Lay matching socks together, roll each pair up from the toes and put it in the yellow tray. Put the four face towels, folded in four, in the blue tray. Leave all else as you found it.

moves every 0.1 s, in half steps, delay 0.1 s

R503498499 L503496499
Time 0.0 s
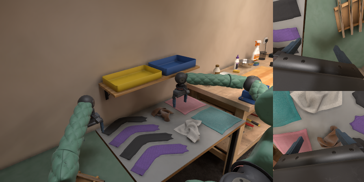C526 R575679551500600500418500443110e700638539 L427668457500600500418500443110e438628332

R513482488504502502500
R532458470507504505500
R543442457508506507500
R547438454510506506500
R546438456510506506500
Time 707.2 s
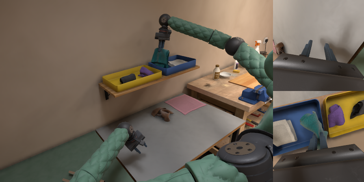C526 R542581587483598488420479444010e657568535 L498696455540588525425547454042e441635321

hold
hold
hold
hold
R495508491499500502500
R484518485498500504500e476514501
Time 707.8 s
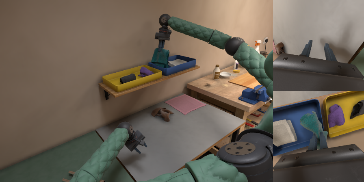C526 R542581587483598488420479444010e657568535 L498696455540588525425547454042e441635321

R479522483498500504500e474514500
R483520484498500504500
R500520496496500505500
R520516510495500507500
R531514519494500509500
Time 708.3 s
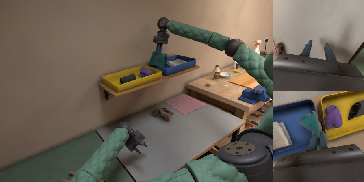C526 R538587584480597486421475445010e658571536 L498696455540588525425548454042e441635321

R532514517495500507500
R530514517495500507500
R528514516495500507500
R528514516494500509500
R526516515494500509500
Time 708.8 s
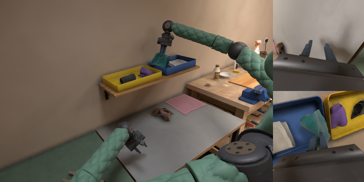C526 R545592589474595482422468446010e665577538 L498696455540588525425547454042e441635321

R530516517494500509500e507520505
R528514516494500510500
R530512517494500510500
R526514515494500510500
R516508509
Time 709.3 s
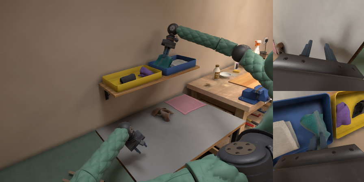C526 R552596593466591477425459448010e673582539 L498696455540588525425547454042e441635321

hold
hold
hold
hold
hold
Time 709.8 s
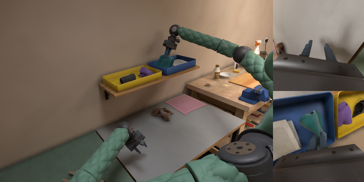C526 R553598595464590475426456448010e675584539 L498696456540588525425547454042e441635321

R503498499
hold
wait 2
R510510502496500505500
R519522508494500509500
R524530514492500510500
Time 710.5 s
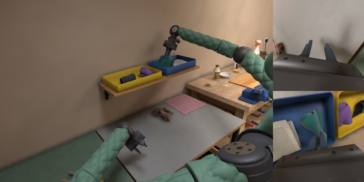C526 R554599595462589474427454449010e675585539 L498696455540588525425548454042e441635321

R523530513492500510500
R518528509494500509500
R511526505497500507500
R508524501498500506500e492518503
R508526501497500503500
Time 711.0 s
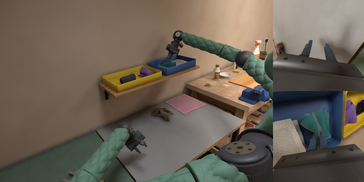C526 R558607598456585470431447452010e681592540 L498696456540588525425547454042e441635321

R510524502497500503500
R507524503498500506500
R506514502
hold
hold
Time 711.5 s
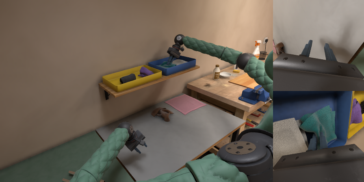C526 R560613599454583468432444453010e684596540 L498696456540588525425547454042e441635321

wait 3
R502498496
hold
hold
R501496498
hold
R504498500501500498504
R510502502502500494500
R509502504504500495504
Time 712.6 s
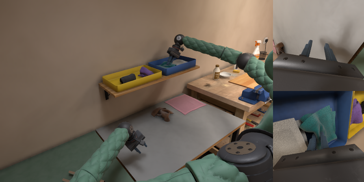C526 R560614599455583469432445452015e683596541 L498696456540588525425547454042e441635321

R503498499504500495500
R498494495503500497508
R496492494
R498492495501500498508
R498492495502500496500
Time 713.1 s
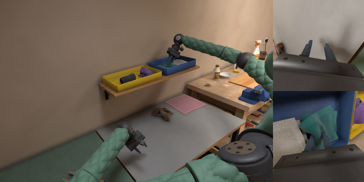C526 R560614599457586471430448451034e683595540 L498696456540588525425547454042e441635321

R500490496504500495500
R506486500505500493500
R513482505506500490500
R515482506508500490500
R513482505508500490500
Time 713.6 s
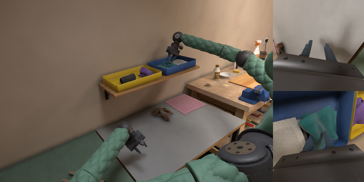C526 R560611600463589474427455449034e681592540 L498696456540588525425547454042e441635321

R513482505508500490500
R513478505506500490503
R513472505506500490500e469472496
R513466505506500491500e469472496
R513462505507500492500
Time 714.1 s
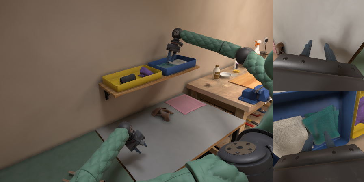C526 R563606602471594480423465446037e679586540 L498696456540588525425547454042e441635321

R519454495510500491500
R530438473517502485500
R539428458522502483503
R542422450525502482500e519448486
R533440462519502486500
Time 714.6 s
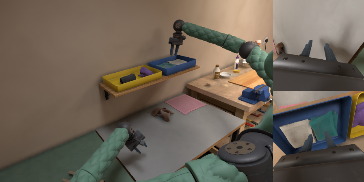C526 R570591596482598494419482444040e683577537 L498696456540588525425547454042e441635321

R519468480
R503496497
hold
hold
hold
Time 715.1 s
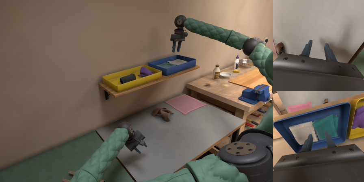C526 R573586593487599500418489443040e686571536 L498696456540588525425547454042e441635321

hold
R507494494
R506494496
hold
hold
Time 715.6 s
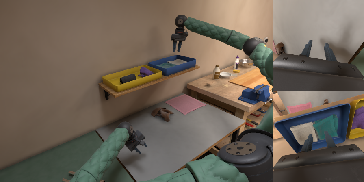C526 R573585592487599500418489443040e687571535 L498696455540588525425547454042e441635321

hold
R523504470499500502500 L507498525496494505500
R544508440498500504500 L514498551492486510500
R558512431496500505500 L521498565490482513500
R556512430496500505500e563522493 L519498564490482513500
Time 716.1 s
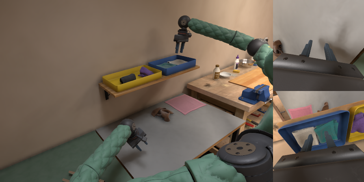C526 R578587585486599499418488443040e694573535 L500697462535590524427543447042e440636328

R553512429496500505500e562518491 L517500563489484511500
R551510428496500505500e560520490 L514498562491484511500
R552512426496500505500e561524488 L516498562491482511500
R552512426496500505500e557522487 L516498561490482513500
R552510426493500506500e555526486 L516498561490482513500
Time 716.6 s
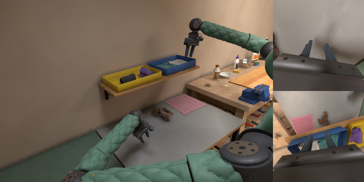C526 R592591567481598497419483444040e714578531 L504697479522596520432529433042e441638350

R548512429493500506500e554526485 L515496564491482511497
R537528442493498508500e544528488 L518500572493482508500
R521544454490498509504 L522502578494482504500
R513554462487498510500 L523504583495482502500e532506602
R511554463487498510505 L522502584497482503500e537504601
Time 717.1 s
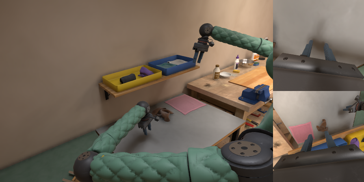C526 R601599552475596490421474445044e730585526 L509698499512598515443519420039e446639374

R512550464487498510500 L523500583496482505500e540504598
R511548461487498510500 L525500581497482503500e543506595
R513550462487500510500 L525500581497480503500
R511552463487498510504 L523500583497480503500
R512550466489498511500 L523500583497482503500
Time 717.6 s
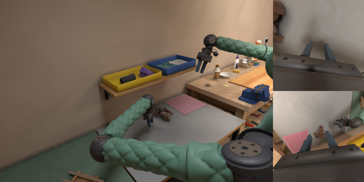C526 R605614544466592479424461448051e740593522 L516699521507599512457513411039e456639399

R510554465488498513500 L524502585497482503500
R506566468487500516500 L522502589498482504500
R502578473485500520500e528534483 L519504592499484502500e569498591
R498586473485500522500e526532483 L519504596500484500500
R496586477485500522500 L518504598500484500500
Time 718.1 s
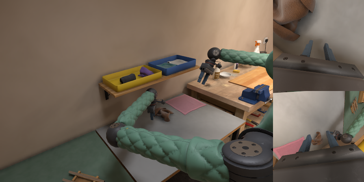C526 R606632536454583468432444452050e750602517 L521700546503600509471510405039e471639420

R496586477485500522500 L519506596499484502500
R498580478485500520500 L518504589501486503500
R500550485490500513500 L512500557502490501500
hold
hold
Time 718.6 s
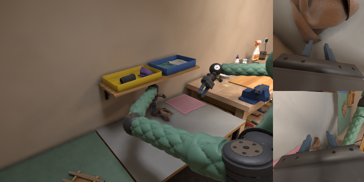C526 R606651532442570459442429460050e757610512 L526702567502600508483508402039e489638439

hold
L499498497
hold
R500500500
R497500501 L500498500
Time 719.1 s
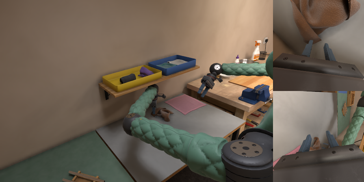C526 R606651532442571459442429460050e757610512 L526702566502600509483509402039e489638439

R496500498
R497498497
hold
L500496496
L499498497
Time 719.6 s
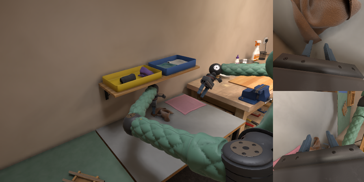C526 R605651533442571459442429460050e756610512 L526703567502600509483509402039e489639439

L496508498500492500500
L496518500500482500500
R499496497 L496526500500478500500e525516512
L496526500500478500500e526514515
L496524498502484501500e523514513
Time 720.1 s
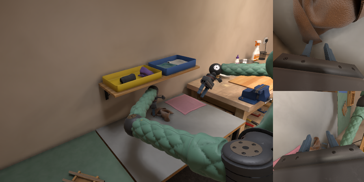C526 R605651533442571459442429460050e756610512 L525707567501600509495509401039e490640440

L499522497
L499518497
L501516498500500500494
L500512500
L500504500503500499490
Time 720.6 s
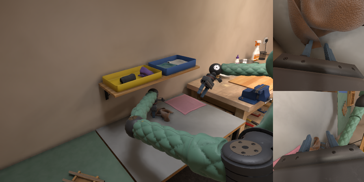C526 R605651533442571459442429460050e756609512 L524713568500600509500509400039e492643440

L500502500504500500500
L499500502504500500496
L501500503504502500500
L501500503504502500496
L501500503504500502500
